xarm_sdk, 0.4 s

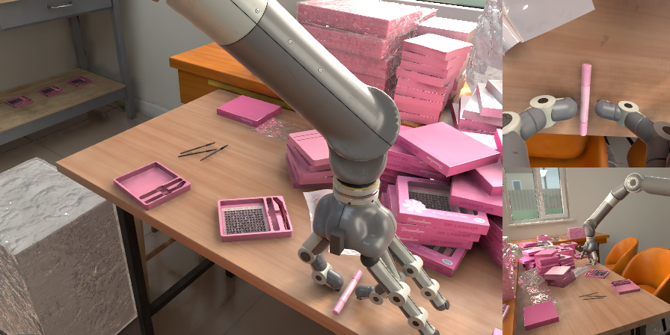R 600 458 8, 8 1 -100, 99 8 8, 19, tips 0 -23 158, 30 124 157, 0 20 160, -30 125 157. Camera 773 -12 527, -52 67 -53, 79 61 0
arm.set_servo_cartesian([599.7, 458.1, 8.2, 175.6, 0.1, 94.8])
arm.set_gripper_position(107)
arm.move_thumb(0.0, -22.7, 158.1)
arm.move_index(30.3, 124.4, 157.1)
arm.move_middle(0.0, 19.8, 160.3)
arm.move_ring(-30.3, 124.7, 156.9)

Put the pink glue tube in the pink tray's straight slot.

arm.set_servo_cartesian([598.9, 457.5, 5.5, 175.5, 0.0, 94.8])
arm.set_gripper_position(69)
arm.move_thumb(0.0, -17.6, 157.9)
arm.move_middle(0.0, 14.8, 160.3)
arm.move_ring(-30.3, 124.3, 157.5)
